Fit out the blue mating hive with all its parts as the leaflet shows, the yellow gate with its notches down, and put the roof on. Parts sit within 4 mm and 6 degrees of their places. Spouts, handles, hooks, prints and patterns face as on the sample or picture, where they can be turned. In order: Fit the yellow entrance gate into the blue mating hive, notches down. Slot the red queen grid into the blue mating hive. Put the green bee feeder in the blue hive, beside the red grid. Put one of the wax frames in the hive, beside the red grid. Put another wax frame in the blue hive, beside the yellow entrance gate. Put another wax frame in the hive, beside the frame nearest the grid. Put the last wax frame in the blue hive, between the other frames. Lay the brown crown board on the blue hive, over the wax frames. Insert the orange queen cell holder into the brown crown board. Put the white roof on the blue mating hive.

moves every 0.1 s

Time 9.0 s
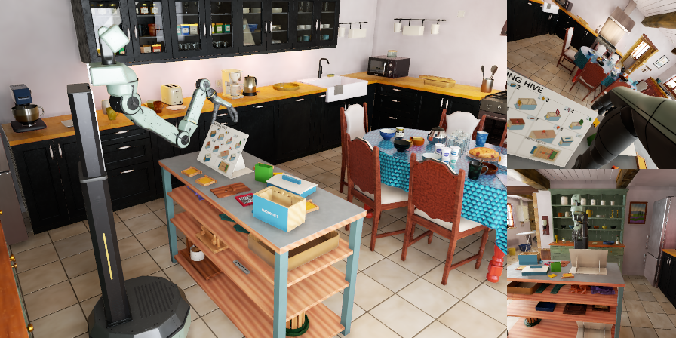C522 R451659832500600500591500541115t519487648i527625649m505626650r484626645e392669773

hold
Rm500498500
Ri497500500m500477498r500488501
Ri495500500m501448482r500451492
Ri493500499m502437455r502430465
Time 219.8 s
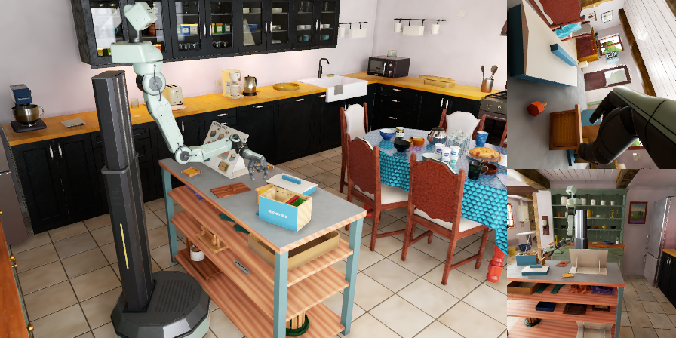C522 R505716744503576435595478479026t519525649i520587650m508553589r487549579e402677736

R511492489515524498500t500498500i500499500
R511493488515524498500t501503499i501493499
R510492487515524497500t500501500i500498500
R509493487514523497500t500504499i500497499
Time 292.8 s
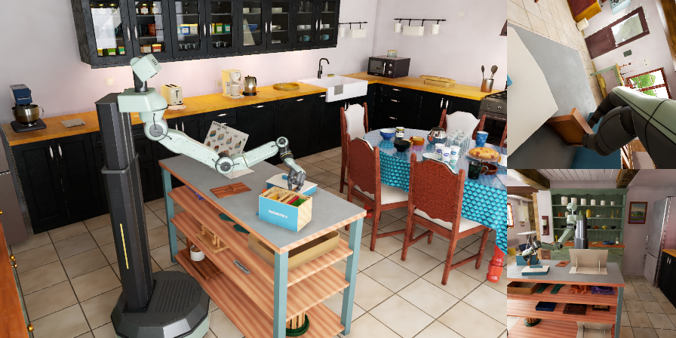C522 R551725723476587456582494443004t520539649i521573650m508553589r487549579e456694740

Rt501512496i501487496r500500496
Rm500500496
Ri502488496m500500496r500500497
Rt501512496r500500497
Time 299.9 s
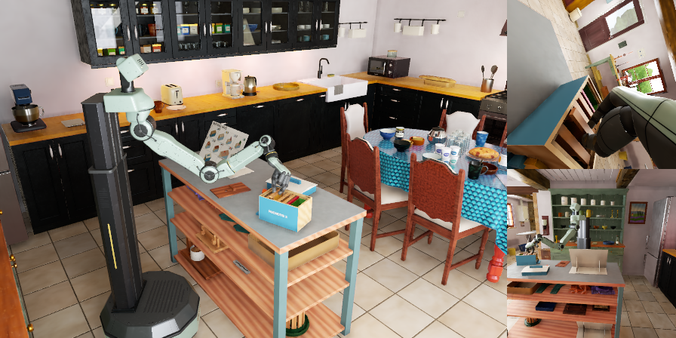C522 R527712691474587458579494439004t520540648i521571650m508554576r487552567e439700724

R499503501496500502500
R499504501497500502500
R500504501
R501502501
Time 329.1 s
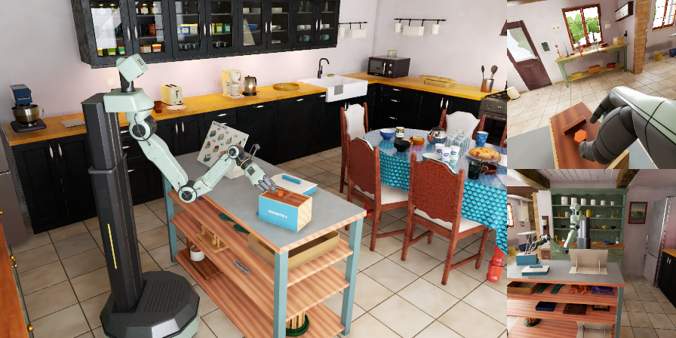C522 R522705687571570510511502401026t520525649i519588650m508553589r487548580e411724715

Ri500499500
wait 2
Rt500499500i500502500m500500501
Rt500491502i501510502m499500513
Rt500478502i505524502m498517541
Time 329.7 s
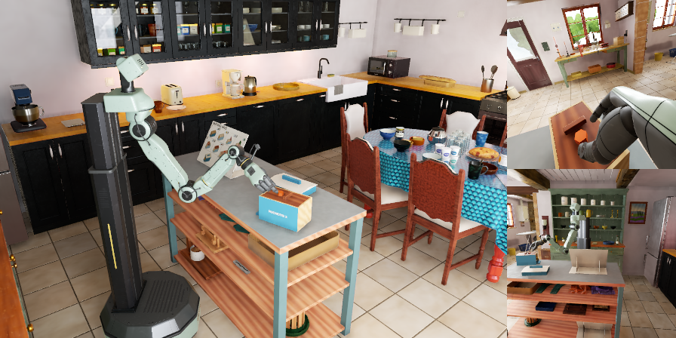C522 R522705687570570510511502401035t519519650i520595652m508552598r487548580e411724715

Rt500470500i506530500m496550555
Rt500473497i509524497m499566542
Rt500483496i507514497m502553517
Rm503527502
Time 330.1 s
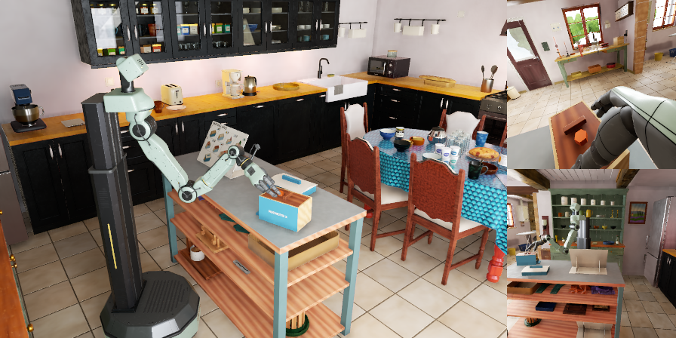C522 R522705687570570510511502401114t519489648i530624649m507620650r487548580e411724715

Rt500497499m502510499
Rm501504500
hold
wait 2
R497495502499498500500t500508502i500494501m500497500
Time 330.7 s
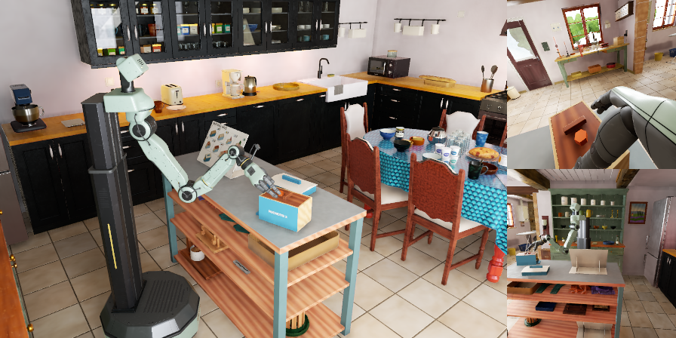C522 R522705687570570510511502401115t519487647i530625649m508626650r487548580e411724715

R495490505497495501500t500512502i500491501m500493500
R497491511493489503500t500513501i500489501m500491500
R502493518489484504500t500511500i500490500m500490500
R506496523486480504500t500509500i500490500m500490500
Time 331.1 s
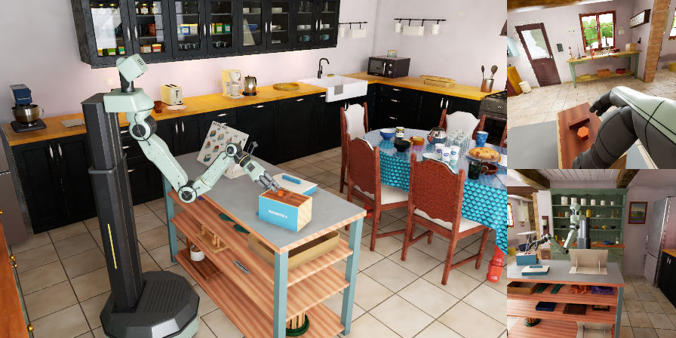C522 R521702692566574513527493404094t519501649i530612650m508616650r487548580e411724716

R509499527485478504500t500509500i500490500m500489500
R511501528485477505500t500510500i500490500m500489500
R512502529485476505500t500510500i500489500m500489500
R512503531485476504500t500509500i500489500m500489500
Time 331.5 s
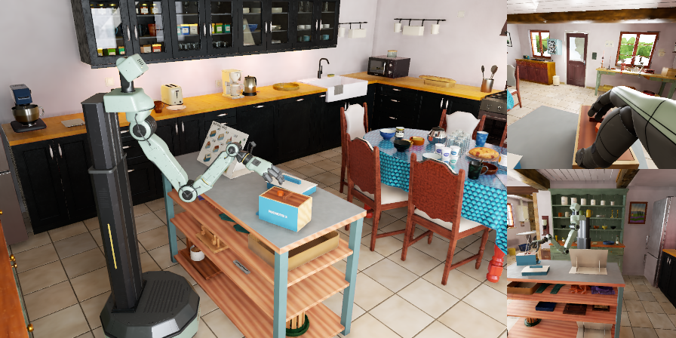C522 R525702705555582516559475424068t519513649i530599650m508602650r487548580e411724717

R512503532485476503500t500509500i500489500m500489500
R513504533485476503500t500509500i500495500m500489500
R514504534485476503500t500508500i500495500m500495500
R515505536485476503500t500502500i500496500m500495500
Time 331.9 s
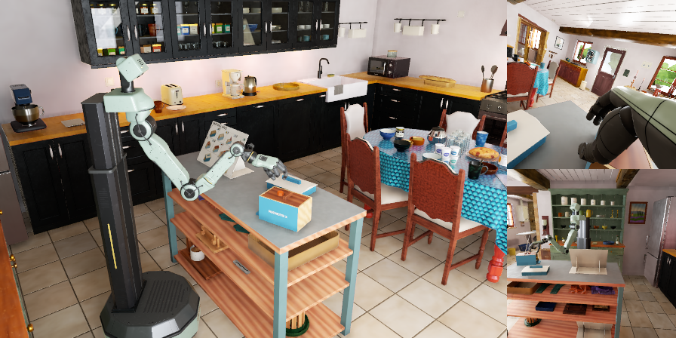C522 R531704720545589513583464458046t519524649i530589650m508589650r487548580e414723719

R515506537485476503500i500498500m500499500
R516506538485477503500t500503499i500497499m500496499r500500499
R517506539484477503500t500501500i500499500m500498500r500501500
R517508541484477504500t500502500i500498500m500499500
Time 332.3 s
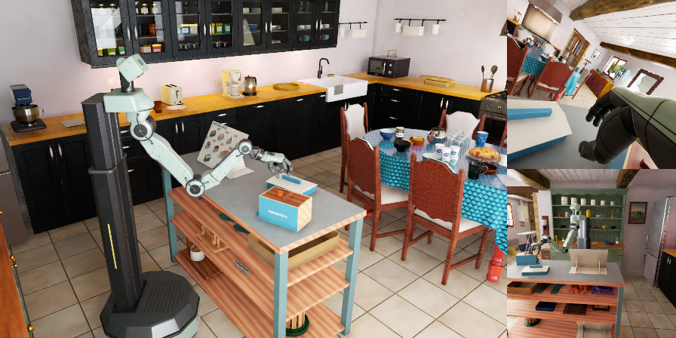C522 R537707736537593505593463500040t519526649i530585650m508586649r487548579e420718723

R518509542484478504500i500501500r500500501
R518509542483478504500
R518509542483477504500
R517509541484477505500
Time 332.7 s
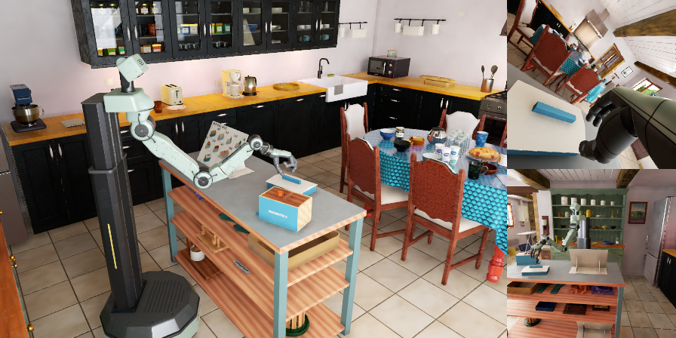C522 R545712754531595491588475540040t519527649i530586650m508586650r487548580e430709730

R515510539485479505500
R513511533487481503500
R510512528489483503500
R507514521492487502500
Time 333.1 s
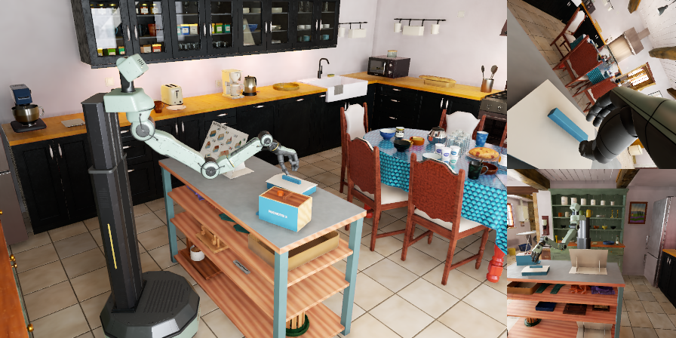C522 R550717769529594480573492568040t519527649i530586650m508586650r487548580e438698737

R505514514495492501500
R502511507497496501500
R500507502
R500504500
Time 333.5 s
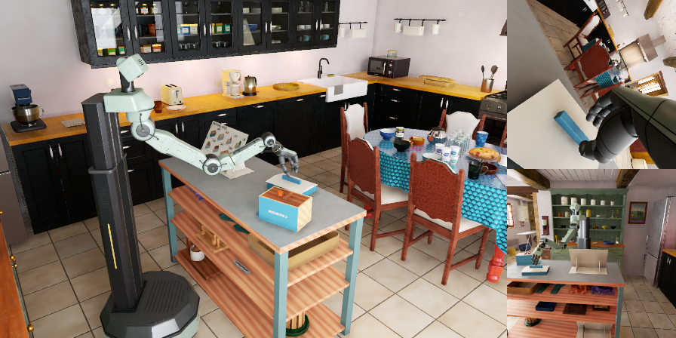C522 R552722773529593477567497574040t519527649i530586650m508586650r487548580e439696739

R500501500
hold
hold
hold
R500506500t500504500i500497500m500497500
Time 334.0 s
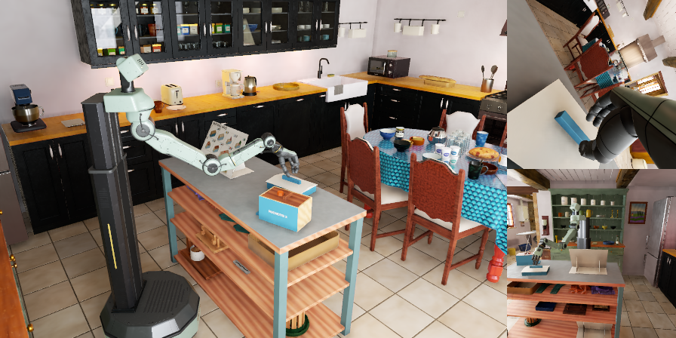C522 R552722773530593477567497574040t519527649i530586650m508586650r487548580e439696739

R501512500500499499500t500505500i500496500m500495500
R500516500t500505500i500496500m500495500
R500516499t500503500i500496500m500496500
R500513500t500503499i500499500m500499500r500500499
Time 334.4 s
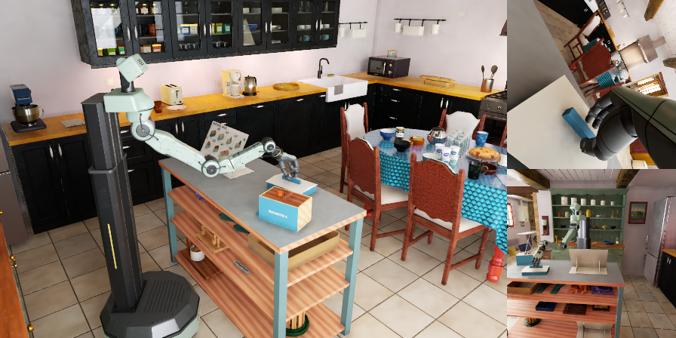C522 R552729773530593477567497574029t520532649i530581650m508580650r487548580e438698739

R500508500t500501500m500499500r500500499
R500504500i501500500
R500502500t500504499i500498499m500498499r500500499
Rt499500500i500501500m501500500r500500501
Rt500499500i500499500m500500501r500500501
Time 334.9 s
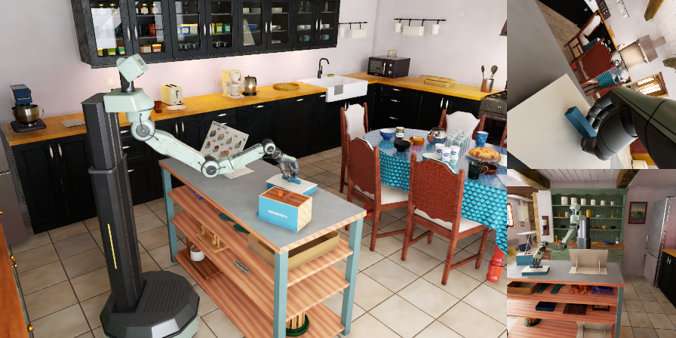C522 R552731773530592477567496574026t519535648i531581649m509579649r487548579e437699739

Rt500499501i500500501m500499501
Rt500504500i500496500m500495500
Ri500495500m500494499
Rt500505500i500495500m500494500
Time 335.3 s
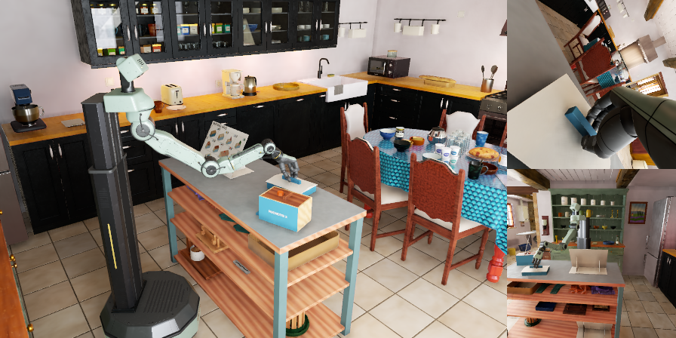C522 R552731773530592477567496574019t519537649i531577650m508574650r487548580e437699739

Rt500504500i500495500m500495500
Rt500499500i500495500m499500500
Ri500494500
Ri500494500
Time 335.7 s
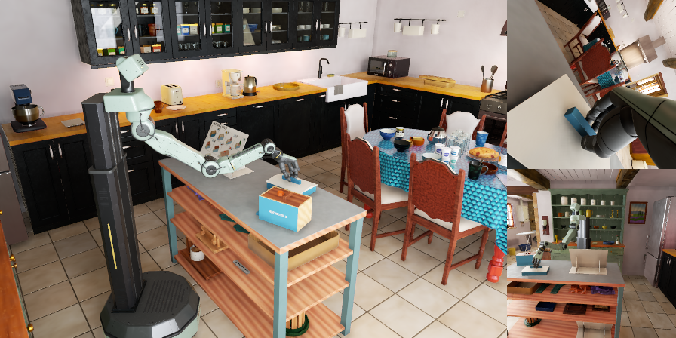C522 R552730773531592477567496574017t519536649i531572651m508574650r487548580e437698739

Ri500493500
Rt501513497i499495498m500495498r500500499
Rt502526492i498491496m500489496r500500496
Rt504535487i497486494m500486494
